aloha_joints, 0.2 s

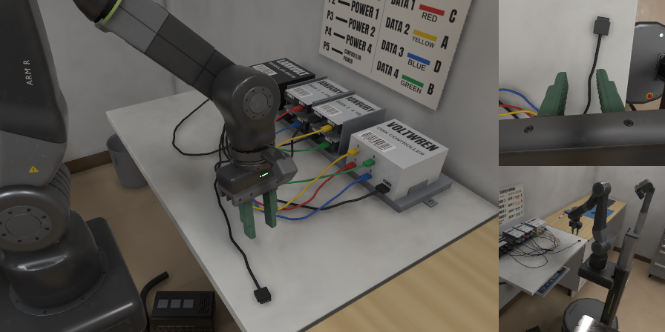R joints 12 19 114 -13 45 81, 375 -170 104, 2 -17 -99, -100 -9 -1, 33. Torso joints 490. Base. Camera 114 -567 575, 41 69 -59, 86 -51 1
[0.214, 0.324, 1.989, -0.227, 0.783, 1.422, 0.30, 0.490, 0.000, 0.000, 0.000]

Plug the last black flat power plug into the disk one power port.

[0.322, 0.388, 2.020, -0.264, 0.697, 1.477, 0.30, 0.490, 0.000, 0.000, 0.000]
